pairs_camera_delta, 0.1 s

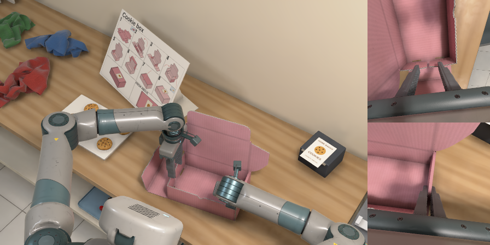R 188 256 1824, 21 24 95, 93 27 -27, 8. L -30 154 1874, 2 66 75, -37 70 -61, 51. Base. Camera 1581, -2 -67 -75

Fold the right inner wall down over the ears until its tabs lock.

R: position x=+0 y=+1 z=+5 rotation rx=-0.7 ry=+0.3 rz=-0.2 grip=-2 | L: position x=-1 y=+14 z=+17 rotation rx=+0.2 ry=+0.1 rz=-0.1 grip=+1 | base forward=+0 left=+0 turn_left=+0.0
